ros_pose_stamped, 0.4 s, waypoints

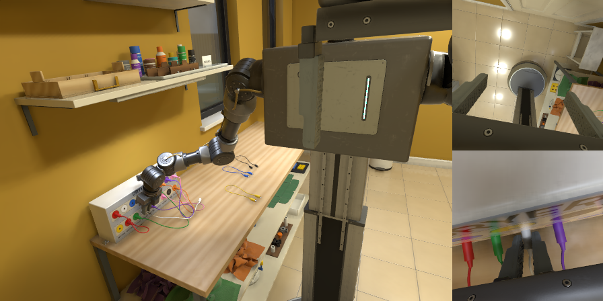R 178 -743 63, 2 -44 -90, -100 -4 0, 13. L 574 127 642, 0 0 -100, 0 -100 0, 110. Base. Camera 792 119 717, -77 -51 -38, -52 85 -8
right_pose: {position: {x: 0.1782, y: -0.7435, z: 0.0633}, orientation: {x: 0.703, y: -0.674, z: 0.165, w: 0.155}}
right_gripper: {position: 0.0133}
left_pose: {position: {x: 0.5741, y: 0.1273, z: 0.6418}, orientation: {x: -1.000, y: 0.000, z: 0.000, w: 0.000}}
left_gripper: {position: 0.1100}
base: {forward: 0.0000, left: 0.0000, turn_left: 0.000}

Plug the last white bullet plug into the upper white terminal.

right_pose: {position: {x: 0.1781, y: -0.7413, z: 0.0647}, orientation: {x: 0.703, y: -0.674, z: 0.163, w: 0.154}}
right_gripper: {position: 0.0273}
left_pose: {position: {x: 0.5740, y: 0.1277, z: 0.6418}, orientation: {x: -1.000, y: 0.000, z: 0.000, w: 0.000}}
